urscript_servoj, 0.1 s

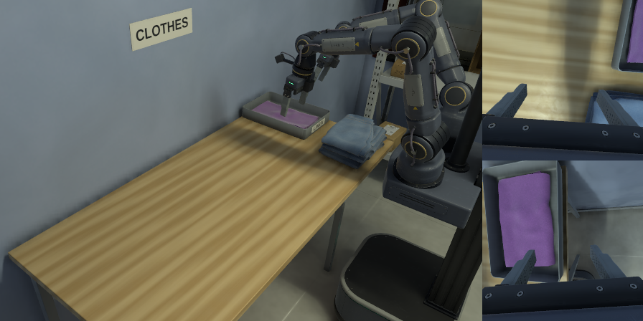R joints 1 37 14 79 -23 52 18, 599 -132 155, 27 22 -94, 6 -98 -21, 83. L joints -8 14 -10 91 -18 67 2, 477 289 220, 14 -1 -99, -2 -100 0, 108. Torso joints 459. Base. Camera -134 1447 842, 48 -68 -55, -80 -59 3
servoj([0.0089, 0.6446, 0.2520, 1.3851, -0.4018, 0.9027, 0.3115]) # right
rq_move(62) # right
servoj([-0.1314, 0.2476, -0.1739, 1.5847, -0.3196, 1.1694, 0.0285]) # left
rq_move(5) # left
set_torso([0.459])
set_base([0.000, 0.000, 0.0000])

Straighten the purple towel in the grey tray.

servoj([0.0187, 0.5697, 0.2388, 1.4407, -0.4059, 0.9482, 0.3076]) # right
rq_move(56) # right
